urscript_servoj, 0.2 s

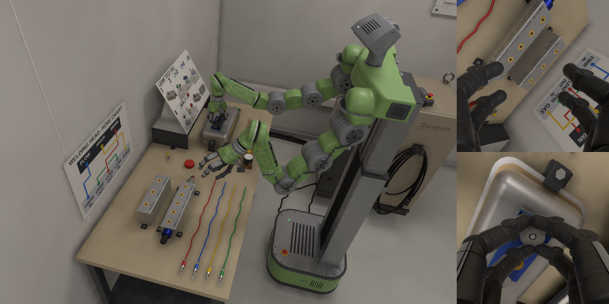R joints -11 52 8 55 116 153 95, 659 -82 128, -1 0 -100, 84 54 -1, 0, tips 19 -9 146, 18 5 146, -18 9 146, -18 -5 146. L joints 23 32 -2 127 109 160 -48, 562 395 250, 60 24 -76, 51 62 60, 64, tips 18 40 147, 18 -40 147, -18 -39 146, -18 39 146. Torso joints 680. Base. Camera 345 1250 1136, 13 -74 -66, -97 -23 7
servoj([-0.1965, 0.9018, 0.1352, 0.9621, 2.0216, 2.6686, 1.6515]) # right
rq_move(255) # right
set_thumb([0.019, -0.009, 0.146]) # right
set_index([0.018, 0.005, 0.146]) # right
set_middle([-0.018, 0.009, 0.146]) # right
set_ring([-0.018, -0.005, 0.146]) # right
servoj([0.3929, 0.5548, -0.0291, 2.2238, 1.9085, 2.7986, -0.8437]) # left
rq_move(125) # left
set_thumb([0.018, 0.040, 0.147]) # left
set_index([0.018, -0.040, 0.147]) # left
set_middle([-0.018, -0.039, 0.146]) # left
set_ring([-0.018, 0.039, 0.146]) # left
set_torso([0.680])
set_base([0.000, 0.000, 0.0000])

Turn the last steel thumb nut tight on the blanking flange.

servoj([-0.1976, 0.8924, 0.1578, 0.9580, 2.0009, 2.6921, 1.6088]) # right
rq_move(229) # right
set_thumb([0.018, -0.018, 0.146]) # right
set_index([0.018, 0.016, 0.146]) # right
set_middle([-0.018, 0.017, 0.146]) # right
set_ring([-0.018, -0.016, 0.146]) # right
servoj([0.3941, 0.5537, -0.0282, 2.2250, 1.9078, 2.8007, -0.8457]) # left
set_ring([-0.018, 0.040, 0.146]) # left
set_base([0.000, 0.000, 0.0001])
